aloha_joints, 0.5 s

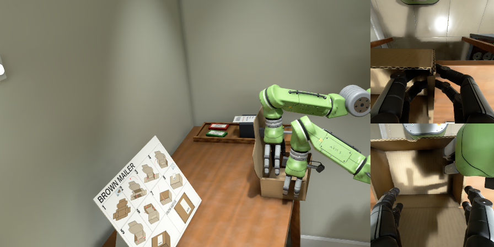R joints -25 30 55 22 52 -138 -10, 586 40 884, -1 -1 -100, 3 100 -1, 126, tips 18 -74 146, 18 74 147, -18 74 147, -18 -74 147. L joints -11 -4 44 81 55 -144 -25, 522 119 806, 18 -1 -98, 4 100 0, 3, tips 19 9 143, 18 -10 143, -18 -10 144, -18 9 143. Torso joints 616. Base. Camera 374 1415 1638, 34 -86 -38, -94 -32 -12
[-0.194, -0.078, 0.774, 1.418, 0.962, -2.510, -0.436, 0.03, 0.019, 0.009, 0.143, 0.018, -0.010, 0.143, -0.018, -0.010, 0.144, -0.018, 0.009, 0.143, -0.441, 0.529, 0.964, 0.383, 0.910, -2.405, -0.183, 1.00, 0.018, -0.074, 0.146, 0.018, 0.074, 0.147, -0.018, 0.074, 0.147, -0.018, -0.074, 0.147, 0.616, 0.000, 0.000, 0.000]

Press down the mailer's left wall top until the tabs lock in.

[-0.194, -0.078, 0.772, 1.418, 0.960, -2.509, -0.437, 0.00, 0.019, 0.001, 0.139, 0.018, -0.003, 0.140, -0.018, 0.007, 0.136, -0.018, -0.008, 0.134, -0.436, 0.510, 0.921, 0.422, 0.875, -2.351, -0.225, 1.00, 0.018, -0.074, 0.146, 0.018, 0.074, 0.147, -0.018, 0.074, 0.147, -0.018, -0.073, 0.147, 0.616, 0.000, 0.000, 0.000]
